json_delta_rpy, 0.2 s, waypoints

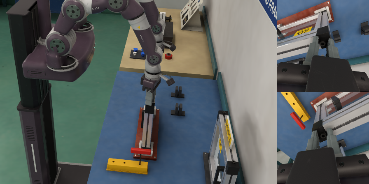R 440 -195 308, 0 0 -100, 33 95 0, 21. L 447 104 308, 0 -1 -100, 50 86 -1, 21. Base. Camera 424 -1462 1191, -2 83 -55, 100 7 6

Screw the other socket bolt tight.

{"right": {"position": {"x": 0.3, "y": 0.2, "z": 0.1}, "rotation": {"roll": 0.4, "pitch": -0.2, "yaw": 6.0}}, "left": {"position": {"x": -0.2, "y": -0.5, "z": 0.1}, "rotation": {"roll": 0.0, "pitch": 0.1, "yaw": 6.0}}}
